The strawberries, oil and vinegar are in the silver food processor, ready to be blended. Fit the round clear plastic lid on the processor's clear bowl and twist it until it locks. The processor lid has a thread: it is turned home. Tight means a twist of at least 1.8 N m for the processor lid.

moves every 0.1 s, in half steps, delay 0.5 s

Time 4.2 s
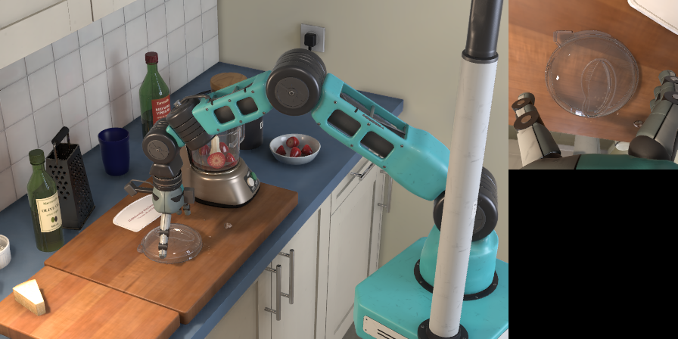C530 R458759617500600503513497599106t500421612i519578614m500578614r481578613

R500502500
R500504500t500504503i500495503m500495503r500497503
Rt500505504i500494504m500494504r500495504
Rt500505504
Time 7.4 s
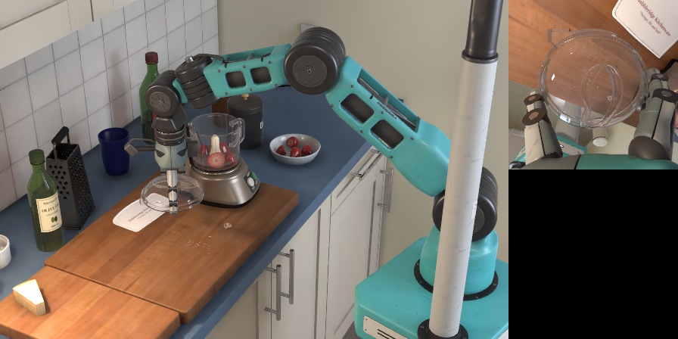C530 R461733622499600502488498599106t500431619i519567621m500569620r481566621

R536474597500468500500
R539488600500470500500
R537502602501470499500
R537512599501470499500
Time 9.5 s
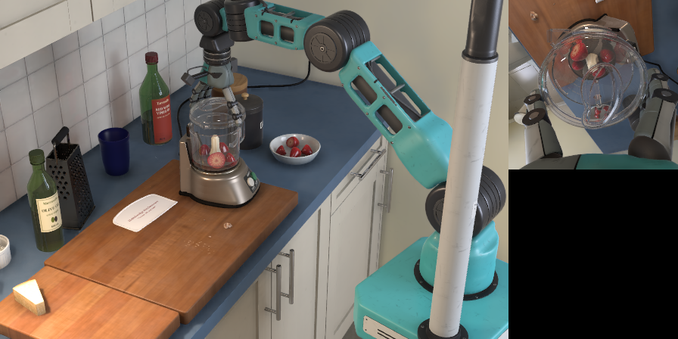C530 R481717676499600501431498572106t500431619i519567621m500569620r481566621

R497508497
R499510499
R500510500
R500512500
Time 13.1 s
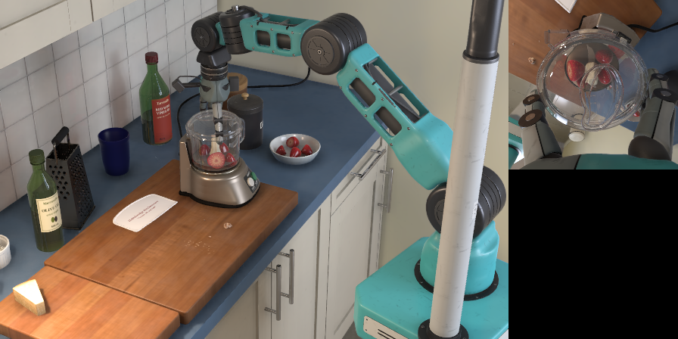C530 R479724674499600503484497599106t500431618i519566621m500569620r481565621

R499544501499520496500
R499542501499518496500
R499544501497518497500
R499544501497518497500
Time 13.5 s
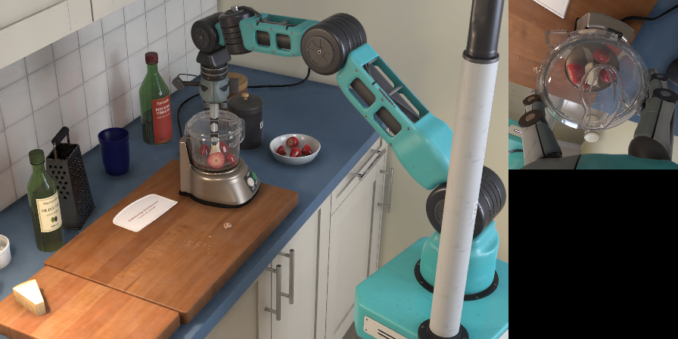C530 R479724674499600503499497600106t500431618i519566621m500569620r481566621

R499544501497518497500
R499544501497520497500
hold
R499542501497522497500
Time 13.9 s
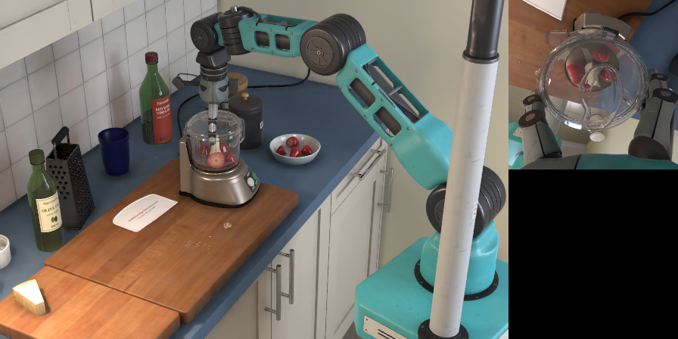C530 R479725674499600503504497600106t500431618i519566621m500569620r481566621

R499544501497524497500
R499544501499526496500
hold
R501542501497520497500
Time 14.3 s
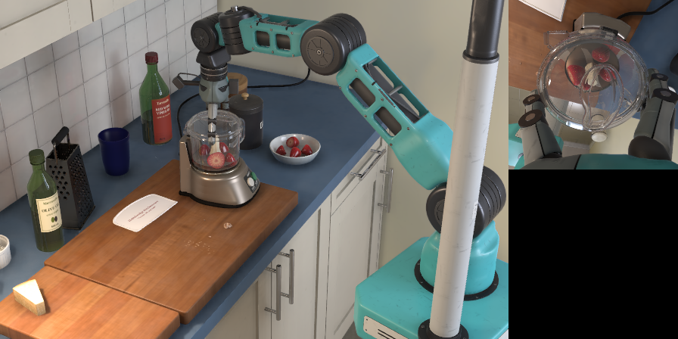C530 R479725674499600503506497600106t500431618i519566621m500569620r481566621

R501544501
R501544501497522497500
hold
R501544501497524497500
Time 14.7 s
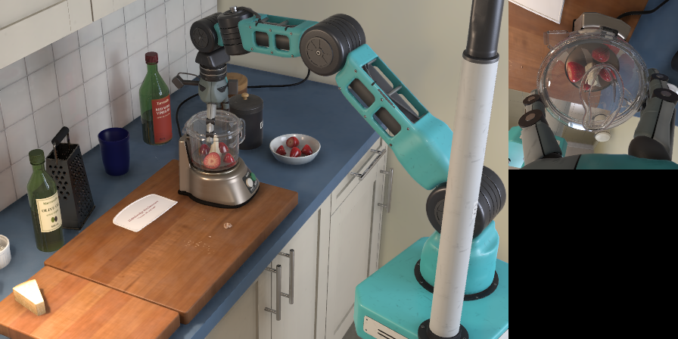C530 R478725674499600503510497599106t500431618i519566621m500569620r481566621

R501544501499526496500
R501544501499528496500
R499500501500500500500
hold
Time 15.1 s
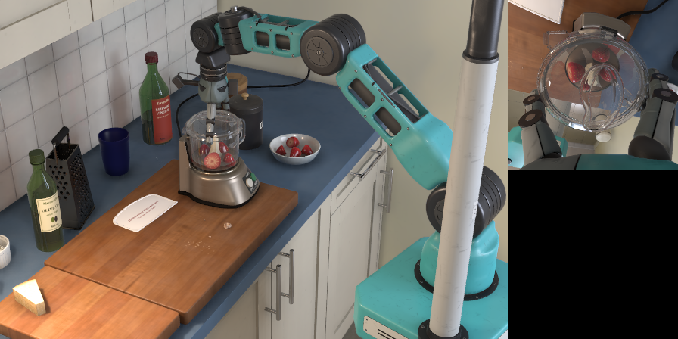C530 R478725674499600503511497599106t500431618i519566621m500569619r481566621

hold
hold
hold
R500500500500500500500
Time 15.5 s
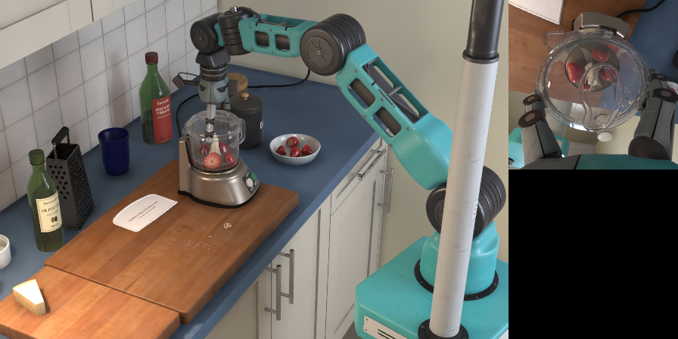C530 R479725674499600503512497599106t500431618i519566621m500569620r481566621

hold
hold
hold
R500500500500500500500
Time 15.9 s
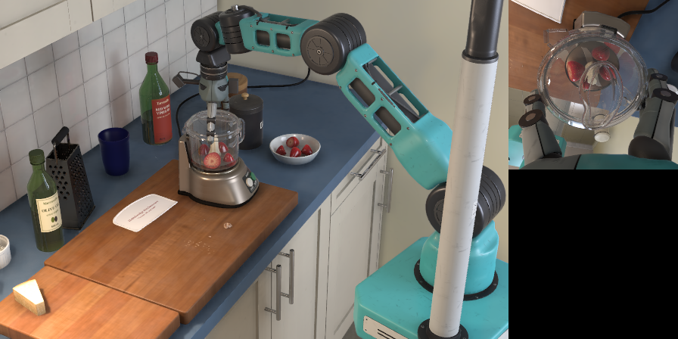C530 R479724674498600503509498600106t500431619i519566621m500568620r481565622

hold
hold
hold
Rt500539509i500481506m500480507r500482506
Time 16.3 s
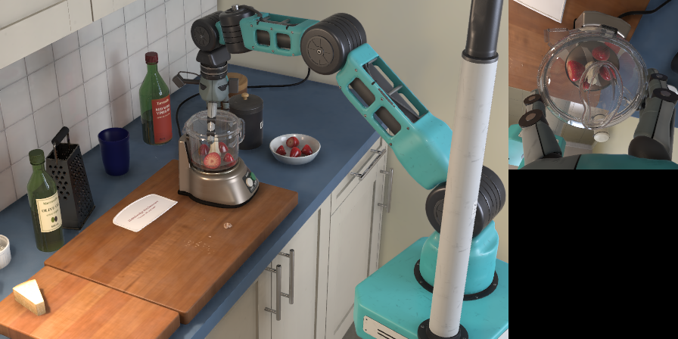C530 R479724674498600502508498600106t500431619i519566621m500568620r481565622

Rt500516506i500492503m500492503r500493503
Rt500499500i500501500m500501500r500501500
hold
Ri500500499m500501500r500500499
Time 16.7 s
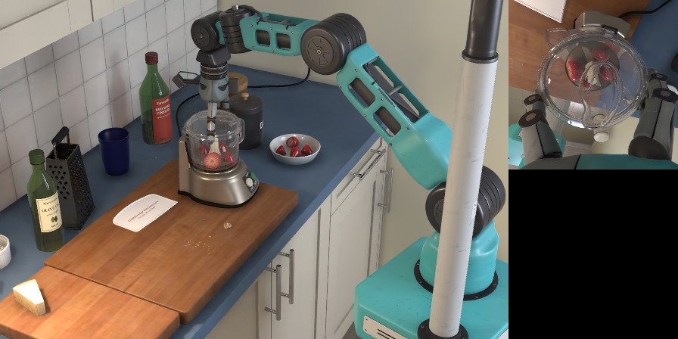C530 R479724674498600502508498600106t500431619i519566621m500568620r481565622

Rt500501500i500500499m500500499r500500499
Rt500499499i500502498m500501498r500502498
Rt500495497i500506496m500505496r500506496
Rt500492494i500510494m500510493r500509494
Rt500492494i500510494r500509494
Rt500496497i500506496m500505497r500505497
Rt500499499i500502499m500500499
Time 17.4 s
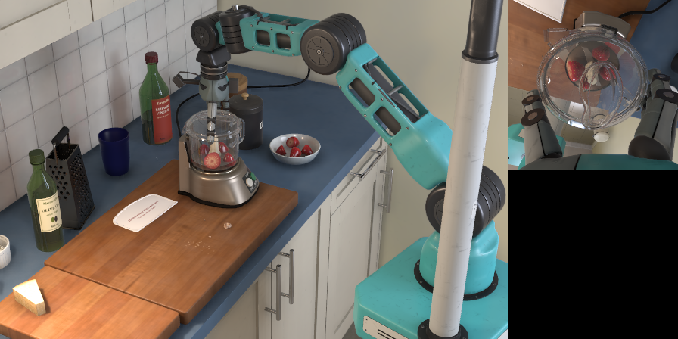C530 R479724674498600502508498600106t500428617i519568620m500571619r481567620

Ri500499501m500498501
R499494499500502500500m500497502
R499486499501506501500
R500466497503506503500i500499500m500499501
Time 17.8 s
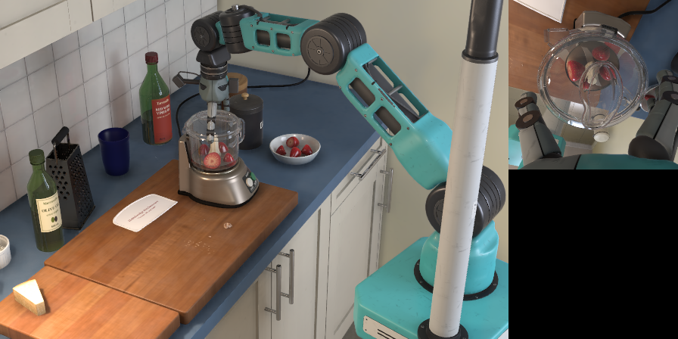C530 R479724674498600502508498600106t500422613i519577614m500579613r481576615

R506448494506504506500
R510438490511500514500
R515440487516500521500
R523444483520500525500
R527450479520500525500
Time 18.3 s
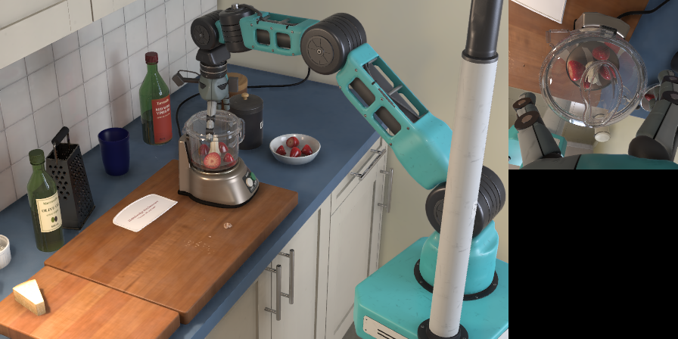C530 R478723674498600503510498599106t500422613i519577614m500577614r481577614

R530454476519500524500
R530464476516500524500
R525474477513500518500
R518484484509500511500
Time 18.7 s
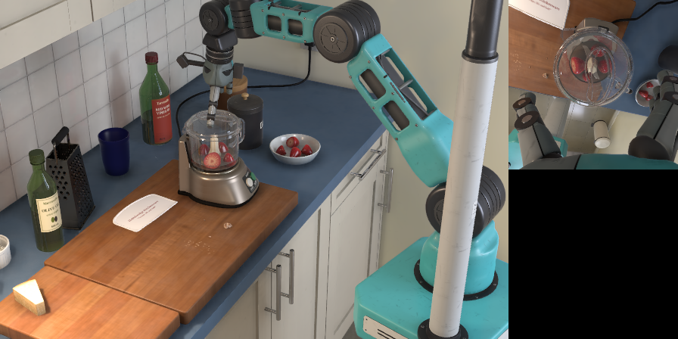C530 R480711673489599510512491599106t500422613i519576614m500577614r481577614

hold
R504498499
R500500500500500500500
hold
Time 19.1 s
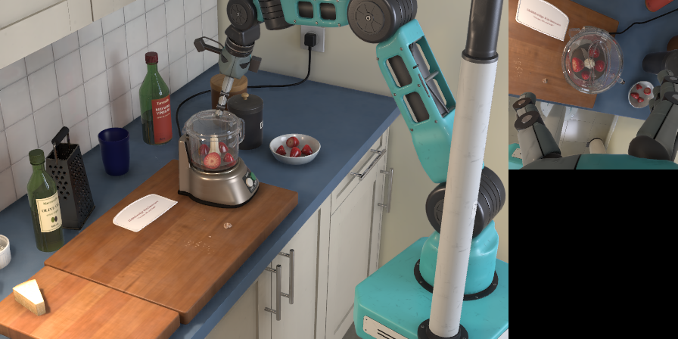C530 R486702668472593523514480597106t500422613i519577614m500577614r481577614

R500500500
hold
hold
hold
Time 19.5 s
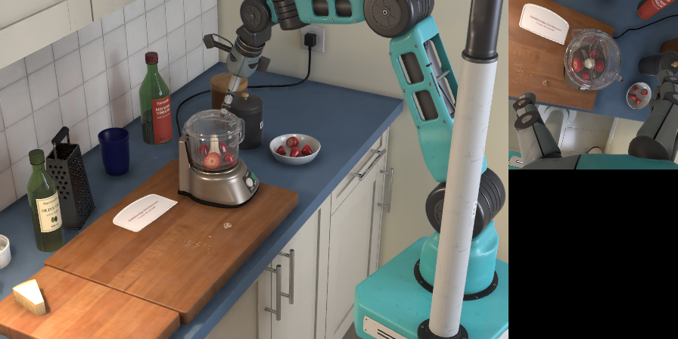C530 R488700666467591526515478596106t500422613i519577614m500577614r481577614

hold
hold
hold
hold
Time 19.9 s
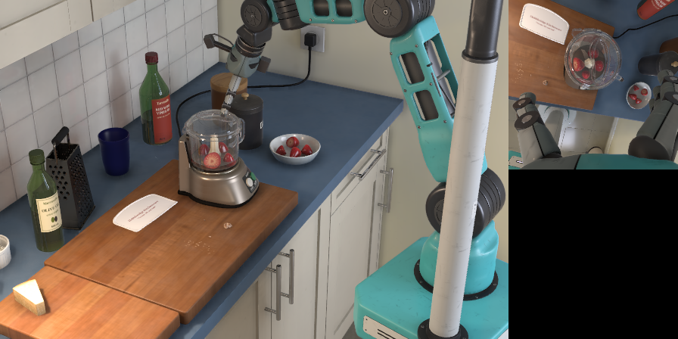C530 R488700666467591527515477596106t500422613i519577614m500577614r481577614

hold
hold
hold
hold
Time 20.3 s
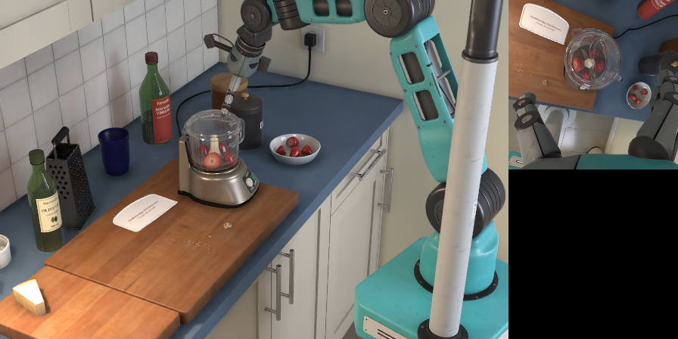C530 R488700666467591527515477596106t500422613i519577614m500577614r481577614

done
